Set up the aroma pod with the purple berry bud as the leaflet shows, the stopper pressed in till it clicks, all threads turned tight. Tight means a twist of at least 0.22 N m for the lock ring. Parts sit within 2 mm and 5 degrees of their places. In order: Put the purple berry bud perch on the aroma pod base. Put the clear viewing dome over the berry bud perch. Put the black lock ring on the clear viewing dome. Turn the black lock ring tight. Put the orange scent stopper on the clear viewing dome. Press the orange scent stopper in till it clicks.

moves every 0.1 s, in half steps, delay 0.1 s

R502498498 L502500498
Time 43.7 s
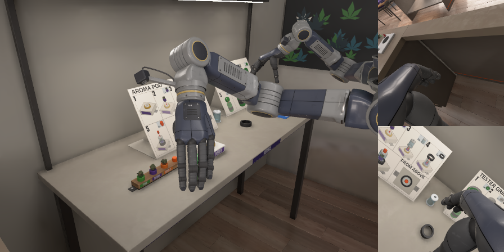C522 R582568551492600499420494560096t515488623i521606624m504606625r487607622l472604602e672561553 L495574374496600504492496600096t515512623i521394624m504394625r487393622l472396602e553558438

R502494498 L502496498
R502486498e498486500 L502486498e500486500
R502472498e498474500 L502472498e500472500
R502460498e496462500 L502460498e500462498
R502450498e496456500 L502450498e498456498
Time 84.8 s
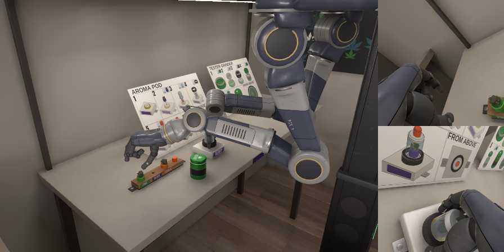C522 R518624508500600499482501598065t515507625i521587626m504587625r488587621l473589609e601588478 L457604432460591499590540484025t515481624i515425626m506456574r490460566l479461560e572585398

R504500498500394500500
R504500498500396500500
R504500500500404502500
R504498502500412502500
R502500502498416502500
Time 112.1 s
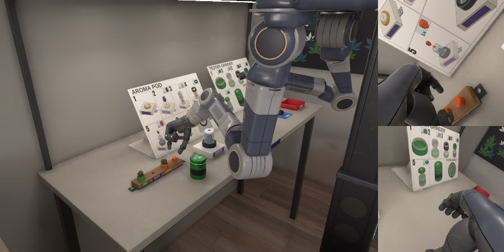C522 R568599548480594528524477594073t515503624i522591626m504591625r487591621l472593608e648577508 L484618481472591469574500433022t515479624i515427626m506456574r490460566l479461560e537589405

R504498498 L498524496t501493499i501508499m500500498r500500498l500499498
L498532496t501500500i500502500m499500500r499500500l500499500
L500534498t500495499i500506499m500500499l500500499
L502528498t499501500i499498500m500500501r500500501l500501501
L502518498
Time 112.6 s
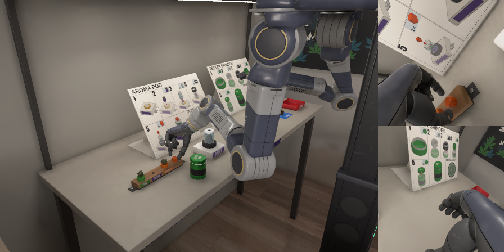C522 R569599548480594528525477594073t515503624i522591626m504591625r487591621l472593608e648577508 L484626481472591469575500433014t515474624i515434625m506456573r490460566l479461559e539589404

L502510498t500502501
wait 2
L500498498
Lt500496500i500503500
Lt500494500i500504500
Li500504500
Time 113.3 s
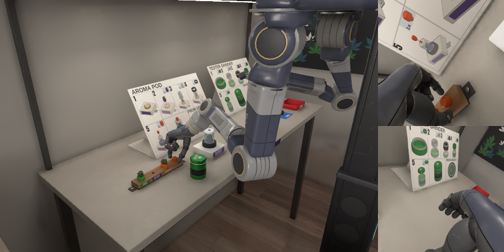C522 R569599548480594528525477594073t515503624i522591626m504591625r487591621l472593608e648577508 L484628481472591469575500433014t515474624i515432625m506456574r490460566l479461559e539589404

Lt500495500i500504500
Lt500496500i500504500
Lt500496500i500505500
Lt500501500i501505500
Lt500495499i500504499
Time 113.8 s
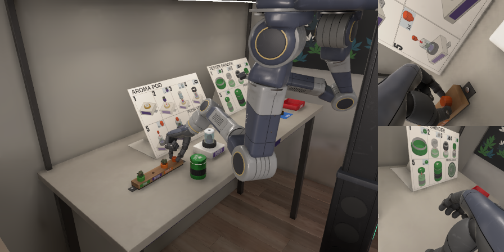C522 R569599548480594528525477594073t515503624i522591626m504591625r487591621l472593608e648577508 L484628481472591469575500433007t515469625i515437626m506456574r490460566l479461559e539589404

Lt501489497i501508497m500500498r500500498l500499498
Lt502483494i502512495m500500497r500500497l501500497
R502498500 L502496498t501485495m500500497r500500497l501499497
R511498511502494498500 L502478498t501485495i502513496m500500497r500500497l501499497
R525500525505486493500 L502458500t501486496i502514496m500500497r500500497
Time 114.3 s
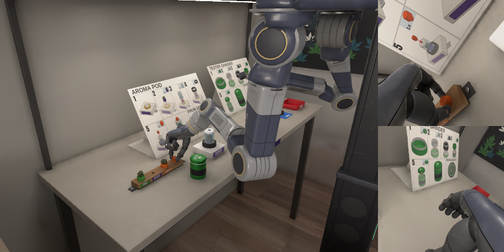C522 R569599548480594528524477594073t515503624i522591626m504591625r487591621l472593608e650576508 L484627481472591469575500433004t515467624i515438625m506456571r490460563l479460556e539589404

R539500540509480489500e563446527 L509438505m500500497r500500497l500500498
R550498551508474485500e576428528 L520424514500498500500e460494523
R555498556510470483500e579416521 L539432528500494500500m500500497r500499497l500500498
R555498558510470483500e574422500 L555448542500490500500
R555498556510472483500e563444473 L568462553500490500500m500500497r500499498l500499498
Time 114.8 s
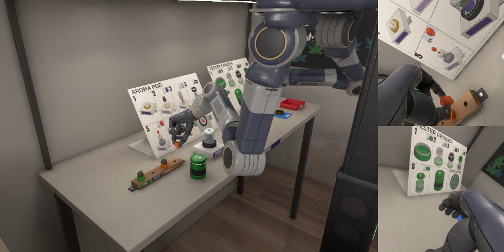C522 R581599562486594532498468595073t515503624i522591626m504591625r487591621l472593608e669557513 L490610485473591469576500435005t515467624i515438625m507456567r490459558l479460553e529587412

R552498552510474485500e550460460 L573468556500490500500e477480581
R541498540509478489500e534476462 L575472558500490498500m500499498r499499499l500499499e506480586
R529498527507484491500e519490470 L575474558500490498500e528480585
R515496512e508498481 L573476554500490500500e541478580
R504498502502498500500e501502494 L568480551500490500500m500500499r500499499e548478569
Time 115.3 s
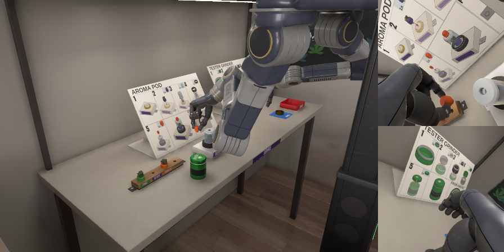C522 R592599574491593536476463590073t515503624i522591626m504591625r487591621l472593608e678551505 L510602502476591466582500443005t515467624i515438625m507455564r490458557l478459551e531582434

Re500502498 L548496535e543486543
L526514517500498500500e532496516
L509514505e516500502
L502506498
hold
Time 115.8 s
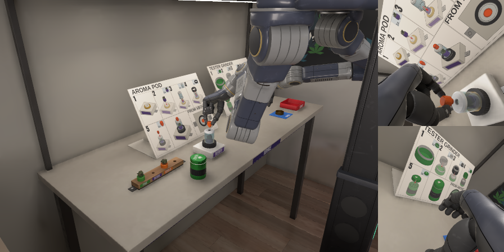C522 R592599574490593536476462589073t515503624i522591626m504591625r487591621l472593608e678552504 L519603509477591465585500447005t515467624i515438625m507455563r490457556l478459551e538580439

R500498498
hold
L500504496
L499510494
L499514494e513506494
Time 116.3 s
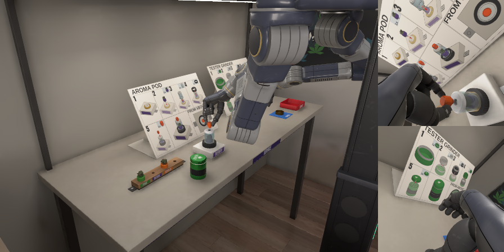C522 R592599574490593536476462589073t515503624i522591626m504591625r487591621l472593608e678552504 L519604509477591465584500446005t515467624i515438625m507455563r490457556l478459551e538580439

L500514496e517506494
L502512498e512504497
L502510498e508502497
L500506496e506500497
hold
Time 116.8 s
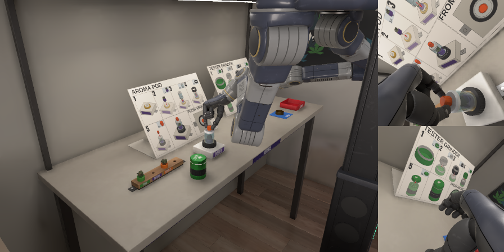C522 R592599574490593536476462589073t515503624i522591626m504591625r487591621l472593608e678551505 L519607508477591465585500447005t515467624i515438625m507455563r490457556l478459551e541581437

hold
hold
Lt502489497i502511497
Lt501496499i501504499
Lt500501500i500499500
Lt500502500i500498500
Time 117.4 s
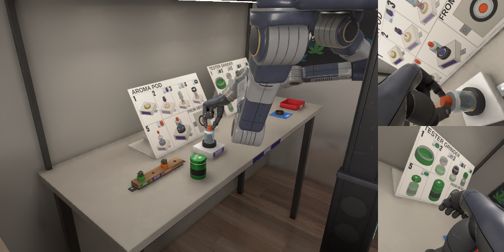C522 R592599574490593536476462589073t515503624i522591626m504591625r487591621l472593608e678552504 L519607508477591465585500447006t515468624i516438626m507455563r490457556l478459551e542581437

Lt500503500i500497500
Lt500504500i500496500
Lt500507500i499494500m500500502r500502503l500501503
Lm500502507r500502506
Li500497500m500501508r500502506l501503504
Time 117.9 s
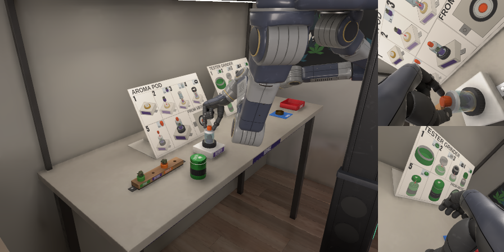C522 R592599574490593536476462589073t515503624i522591626m504591625r487591621l472593608e678552504 L519608508478591465585500447016t515474624i515431626m507455564r490459558l478459553e541581437

Lm500502505r500500502l501501505
Lm500501503r500500502
L500492496506500495500m500500502r500500502l500499503
L500482496513500492500m500500502l500500502
L497472494519500488500r500500502
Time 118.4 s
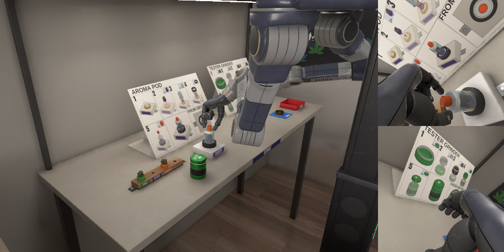C522 R592599574490593536476462589073t515503624i522591626m504591625r487591621l472593608e678551504 L519607508479592467584500446018t515476624i515429626m507457572r490460564l478461559e541582436

L495468494524498485500m499499502r500500502
L488478497526500483500
L478490504528500483500m500499501
L477498507526500483500
L480500504522500485500
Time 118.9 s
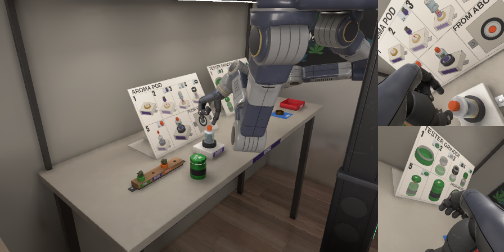C522 R592599574490593536476462589073t515503624i522591626m504591625r487591621l472593608e678551504 L516602510494599490585500447019t515476624i515429626m506457574r490460566l478461560e541585429

L486504502515500490500
L492512499509500495500
L498516498
L502518496
L504518496
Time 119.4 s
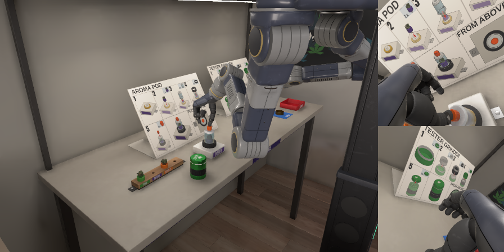C522 R592599574490593536476462589073t515503624i522591626m504591625r487591621l472593608e678551504 L514604511500600501585500447019t514477624i515429626m506457574r490460566l478461560e541586425

L502524496t501500500
L502530496
L501534494
L501534494t503501501
L499534494
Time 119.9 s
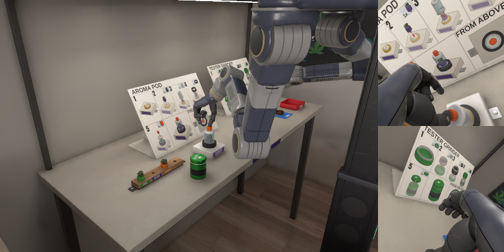C522 R592599574490593536476462589073t515503624i522591626m504591625r487591621l472593608e677552505 L515605511501600502584500446017t513475623i515429626m506457574r490460566l478461560e541586425

hold
Lt504503502
L500532496t504508502i499496500
L499514494t505518502i500488500
L499494494t506530501i500480500
L501466490498500504500t505537499i500482500
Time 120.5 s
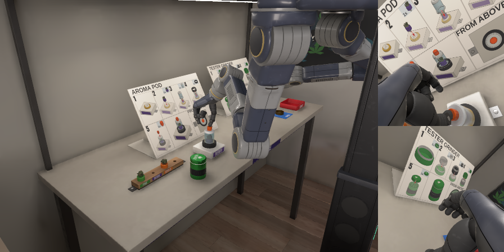C522 R592599574490593536476462589073t515503624i522591626m504591625r487591621l472593608e678552505 L514604511502600500585498447039t517490625i515417626m506457574r490460566l478461560e541586425

L500442482497500506500t500517498
L497448452489500509500t497499499
L491466422479500514500t496493501
L485482407474500517500t497495501
L485488405472500517500t499497500
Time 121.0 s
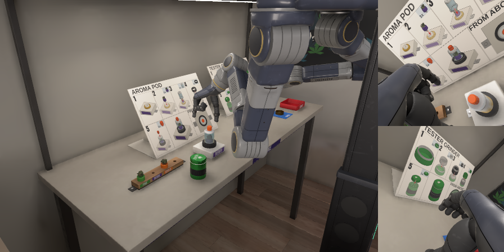C522 R592599574490593536476462589073t515503624i522591626m504591625r487591621l472593608e678551504 L512594496491599487584500446056t515502624i515406626m506456574r490460566l478461560e541586424

L485492407472500517500
L486494413474498515500
L490494429479498512500
L492494451485500510500
L495498472
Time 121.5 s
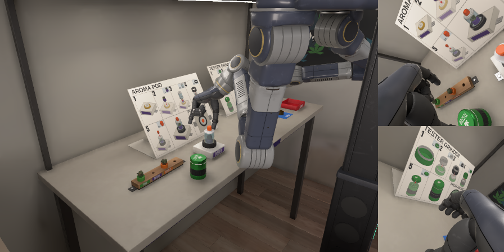C522 R592599574490593536476462589073t515503624i522591626m504591625r487591621l472593608e678551505 L509591475479592467585500447054t515500624i515406626m506456574r490460566l478461560e542588415

hold
hold
hold
hold
hold
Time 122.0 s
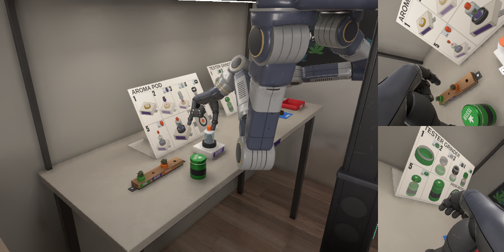C522 R592599574490593536476462589073t515503624i522591626m504591625r487591621l472593608e678551505 L509591475479592466585500447054t515500624i515406626m506456574r490460566l478461560e542589414

hold
hold
hold
hold
hold
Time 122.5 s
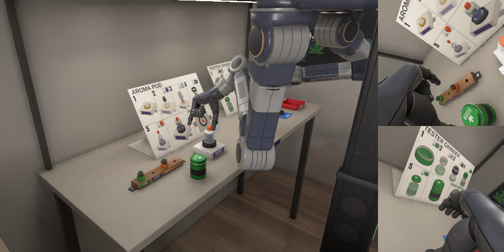C522 R592599574490593536476462589073t515503624i522591626m504591625r487591621l472593608e678551505 L509591475479592466585500447054t515500624i515406626m506456574r490460566l478461560e542589414

done
